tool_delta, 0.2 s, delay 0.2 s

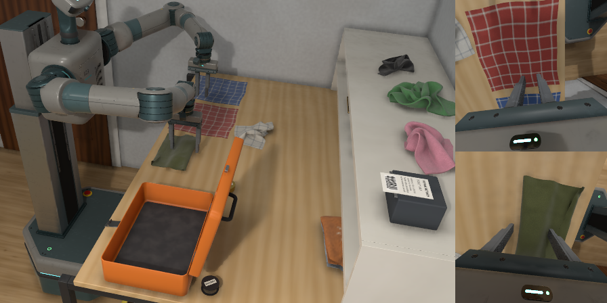R -109 1041 1510, 0 100 0, -98 0 18, 94. L -57 976 1863, 0 100 0, -98 0 18, 30. Base. Camera 1068, 4 57 82, 100 -6 0

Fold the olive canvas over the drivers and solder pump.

R500499510500500500500 L489497500500499500500 B500500500
